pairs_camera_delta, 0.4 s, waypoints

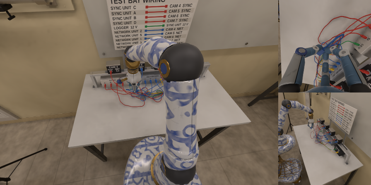R -29 -22 731, 2 64 77, -5 -77 64, 7, tips 0 -16 147, 5 6 144, -7 8 144. Base. Head -8 50. Camera 1524, 0 -64 -77

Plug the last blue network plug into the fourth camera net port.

position x=-11 y=+12 z=-19 rotation rx=+0.3 ry=-17.3 rz=-24.8 grip=+1 thumb thumb_x=+0 thumb_y=+21 thumb_z=-11 index index_x=-18 index_y=-13 index_z=-14 middle middle_x=+18 middle_y=-14 middle_z=-14
